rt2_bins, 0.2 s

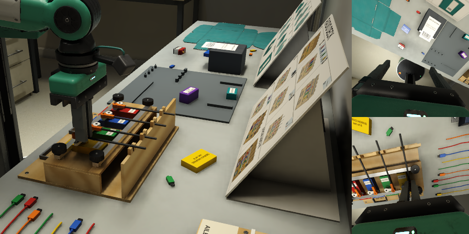R 374 -675 98, 0 1 -100, -29 -96 -1, 6. L 563 111 319, 0 0 -100, 0 -100 0, 110. Base. Camera 526 -1298 431, 2 90 -43, 100 0 3

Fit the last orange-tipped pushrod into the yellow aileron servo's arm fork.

0 128 128 126 128 128 128 254 128 128 128 128 128 128 0 128 128 128
